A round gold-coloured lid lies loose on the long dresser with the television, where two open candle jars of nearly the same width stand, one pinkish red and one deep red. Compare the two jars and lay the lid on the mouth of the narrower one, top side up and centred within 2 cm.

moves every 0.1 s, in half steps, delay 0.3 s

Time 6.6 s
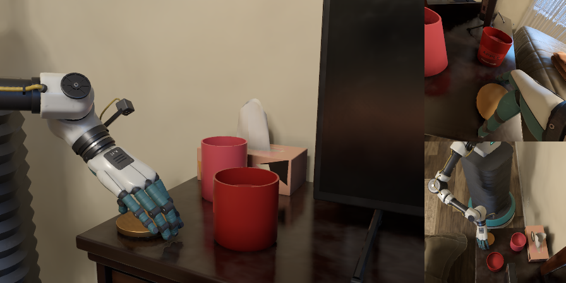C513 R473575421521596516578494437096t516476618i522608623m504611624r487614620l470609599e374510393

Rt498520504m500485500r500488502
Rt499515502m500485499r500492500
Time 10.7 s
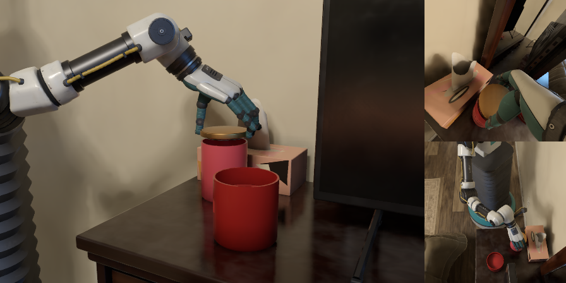C513 R507543461512596526597494476096t505491622i522609623m503597626r486595623l470609599e407523427

R496502502503500499500
R495508504506500499500
R495510504
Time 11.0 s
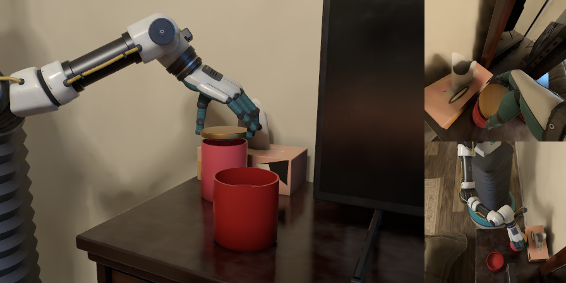C513 R508543461512596526597494476096t505491622i522609623m503597626r486595623l470609599e407523427

R496506502
hold
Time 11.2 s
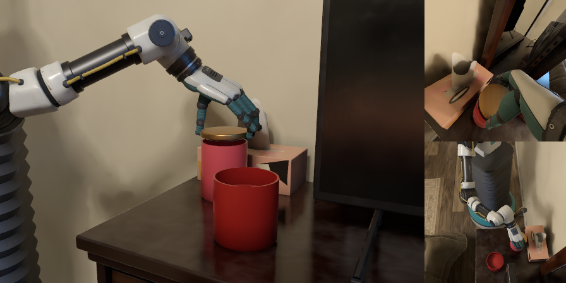C513 R507543461512596527597494475096t505491622i522609623m503597626r486595623l470609599e407523427

hold
hold
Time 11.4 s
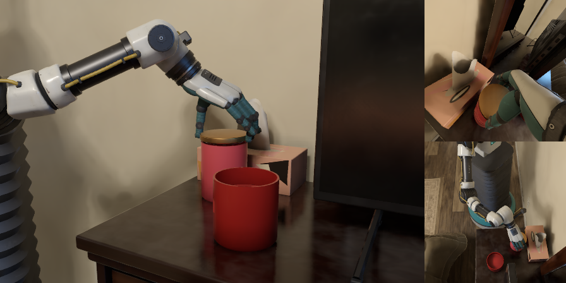C513 R507545461512595528597495475096t505491622i522609623m503597626r486595623l470609599e406524426

hold
hold
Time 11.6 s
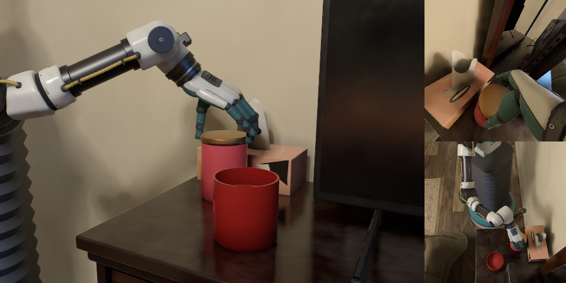C513 R507545461512595528597495475096t505491622i522609623m503597626r487595623l470609599e406524426

hold
R494496501
hold
